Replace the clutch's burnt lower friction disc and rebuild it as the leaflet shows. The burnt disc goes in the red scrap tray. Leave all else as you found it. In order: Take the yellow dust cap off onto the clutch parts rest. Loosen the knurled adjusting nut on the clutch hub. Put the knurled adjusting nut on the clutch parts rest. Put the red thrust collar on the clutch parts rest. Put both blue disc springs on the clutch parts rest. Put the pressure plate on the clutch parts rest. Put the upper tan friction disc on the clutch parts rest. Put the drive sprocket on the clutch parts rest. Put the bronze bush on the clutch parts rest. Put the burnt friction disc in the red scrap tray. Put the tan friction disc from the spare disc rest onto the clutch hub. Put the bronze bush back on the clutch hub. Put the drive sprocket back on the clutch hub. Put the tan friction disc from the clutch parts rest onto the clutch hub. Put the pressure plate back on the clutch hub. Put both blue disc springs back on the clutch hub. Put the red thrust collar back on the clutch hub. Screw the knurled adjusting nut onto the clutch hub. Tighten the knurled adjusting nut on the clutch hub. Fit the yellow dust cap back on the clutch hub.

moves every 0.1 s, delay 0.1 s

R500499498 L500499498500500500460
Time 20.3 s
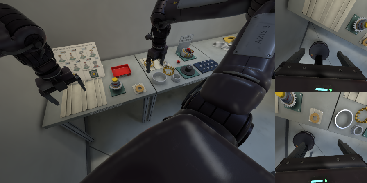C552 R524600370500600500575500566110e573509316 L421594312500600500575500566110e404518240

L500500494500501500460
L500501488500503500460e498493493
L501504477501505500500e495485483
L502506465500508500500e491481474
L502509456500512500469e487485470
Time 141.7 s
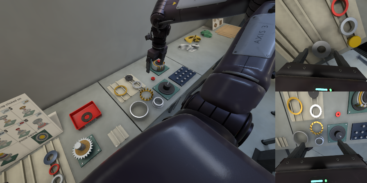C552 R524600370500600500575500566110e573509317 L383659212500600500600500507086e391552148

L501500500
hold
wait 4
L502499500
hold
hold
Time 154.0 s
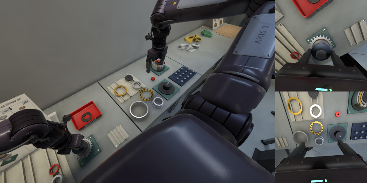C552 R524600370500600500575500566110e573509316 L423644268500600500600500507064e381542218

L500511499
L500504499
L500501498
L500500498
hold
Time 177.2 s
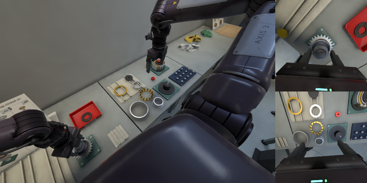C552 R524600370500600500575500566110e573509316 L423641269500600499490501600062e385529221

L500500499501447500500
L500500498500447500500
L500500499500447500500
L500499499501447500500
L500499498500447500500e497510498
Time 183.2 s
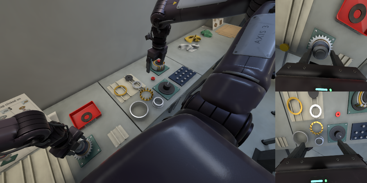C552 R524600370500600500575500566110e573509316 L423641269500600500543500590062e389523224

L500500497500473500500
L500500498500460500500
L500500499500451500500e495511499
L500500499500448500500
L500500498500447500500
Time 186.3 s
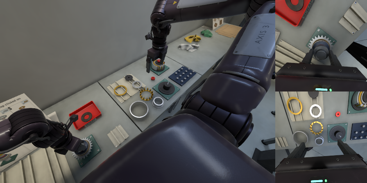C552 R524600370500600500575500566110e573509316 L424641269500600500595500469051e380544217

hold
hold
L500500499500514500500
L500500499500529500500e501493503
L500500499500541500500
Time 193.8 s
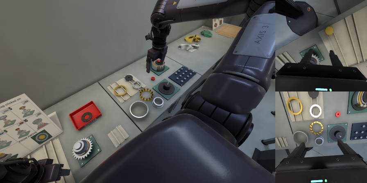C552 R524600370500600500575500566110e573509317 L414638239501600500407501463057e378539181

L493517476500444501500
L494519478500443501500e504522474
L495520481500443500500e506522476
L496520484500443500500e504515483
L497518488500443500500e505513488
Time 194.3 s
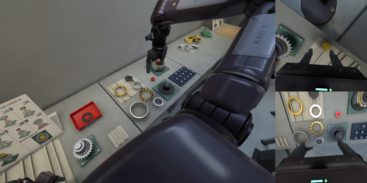C552 R524601370500600500576500566110e573509317 L411649228500600500490500401057e380550167

L498515492500443500500e503511492
L499514494500444500500e501507497
L499511496500444501500
L500509497500443500500
L500506499501445500500
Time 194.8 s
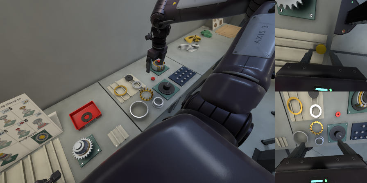C552 R524600370500600500575500566110e573509317 L410657224500600500584500445057e381554165

L500503499500452500500
L501502499500464500500
L501501499500482500500
hold
L500499499
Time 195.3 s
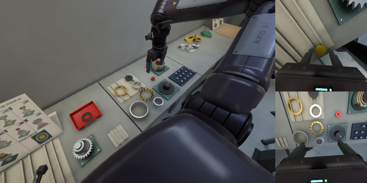C552 R524600370500600500575500566110e573509317 L410658224500600500600500508057e382555164

hold
hold
L500504499
L500508499
L500509499
L500508500501500500472
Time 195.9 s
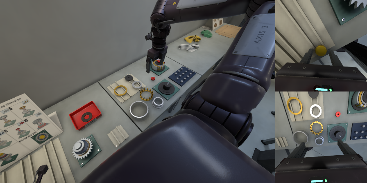C552 R524600370500600500575500566110e573509317 L410661225500600500600500507057e381556165

L500506499
L500503499500500500500
L500501499
hold
L500500499500500500460
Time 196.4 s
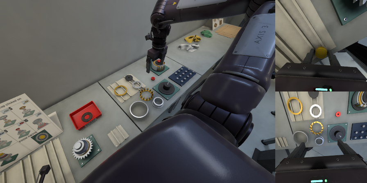C552 R524600370500600500575500566110e573509317 L409663225500600500600500507040e381557166

Le498497504
L500499499
L501493499
L501486500
L502474504
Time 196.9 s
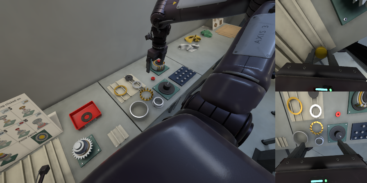C552 R524600370500600500575500566110e573509317 L410660225500600500600500507040e381555165

L503465509
L506462517
L509464526
Re498500502 L511468533e488485544
L512472538e490478551
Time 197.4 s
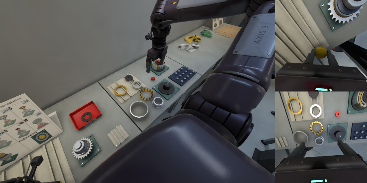C552 R524600370500600500575500566110e573509317 L413640237500600500600500507040e378549177

L513476540e495472555
L513480541e500473553
L514485542e505475552
L514490541e509479549
L512497536e509490541
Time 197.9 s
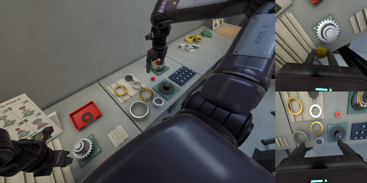C552 R524600370500600500575500566110e573509317 L421631260500600500600500507040e379535206

L509503529e507500531
L505507517e504504519
L502508506e502504510
L500505500
L500502498
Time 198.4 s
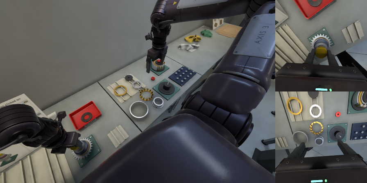C552 R524600370500600500575500566110e574509316 L423634269500600500600500507040e381536215

hold
hold
L500501499
L500503499
L500505499
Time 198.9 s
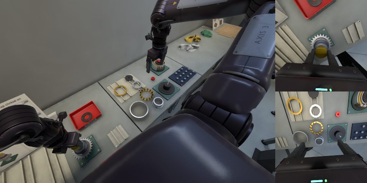C552 R524600370500600500575500566110e573509316 L423635269500600500600500507040e381536216

L500506499
L500506499
L500507498
L500507499
L500506499
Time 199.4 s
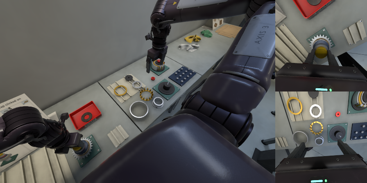C552 R524600370500600500575500566110e573509317 L423638269500600500600500507040e381538217

L500504499
L500501499
L500499499
L500497499
hold
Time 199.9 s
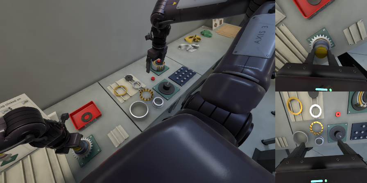C552 R524600370500600500575500566110e573509317 L424638269500600500600500507040e381538216

hold
L500499498
hold
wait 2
L500499498500500500517
hold
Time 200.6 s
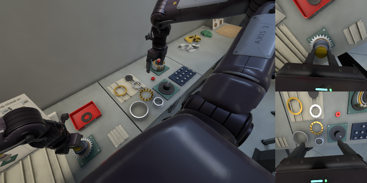C552 R524600370500600500575500566110e574509316 L424638268500600500600500507040e381538216

hold
hold
hold
hold
L500497499
L500491499
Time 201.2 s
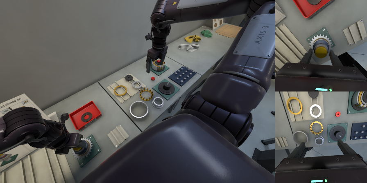C552 R524600370500600500575500566110e573509317 L423638268500600500600500507057e381538216

L500482498500500500540
L500469496500500500540e501479491
L500459490500500500540e503467484
L500454480500500500540e505461474
L500455470500500500540e505466464
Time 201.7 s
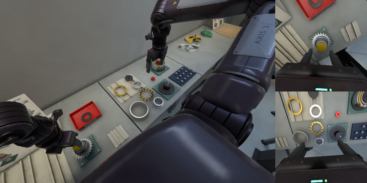C552 R524600370500600499575500566110e574509316 L423622266500600500600500507058e382524208

L499461461500500500540e504475456
L499470461500500500531e505481456
L499481469e505490467
L500490480e502498480
hold
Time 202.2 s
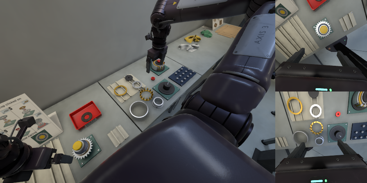C552 R524600370500600500576500566110e573509317 L423605249499600501600501507110e384516188

hold
L500500499
hold
hold
hold
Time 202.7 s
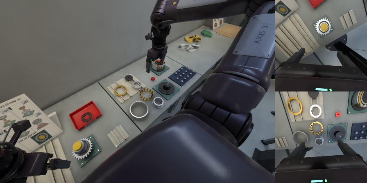C552 R524600370500600500575500566110e573509317 L423605248500600500600500507110e384516187

hold
hold
hold
hold
hold
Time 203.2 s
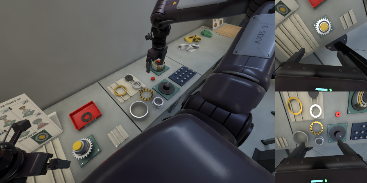C552 R524600370500600500575500566110e573509317 L423605248500600500600500507110e384516187

hold
hold
hold
hold
hold
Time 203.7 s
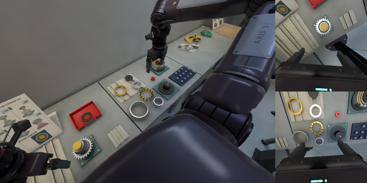C552 R524600370500600500575500566110e573509317 L423605248499600500600500507110e384516187

hold
hold
hold
hold
hold
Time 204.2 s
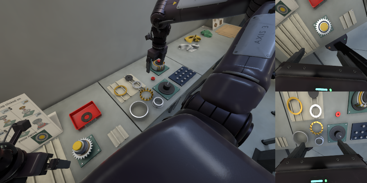C552 R524600370500600500575500566110e573509317 L423605248499600500600500507110e384516187

done
